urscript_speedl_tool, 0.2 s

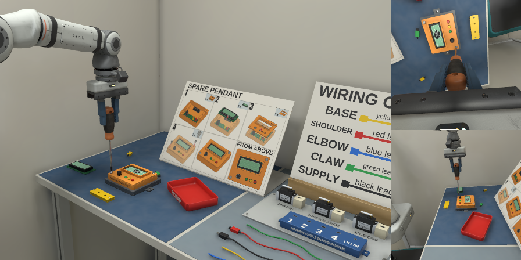R -246 359 1128, 0 100 0, -71 0 -71, 31. Camera 566, 1 32 95, 100 -2 0

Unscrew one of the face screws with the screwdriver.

speedl(in_tool([-0.003, -0.003, -0.004, -0.03, 0.01, 2.25]), a=5)
rq_move(205)
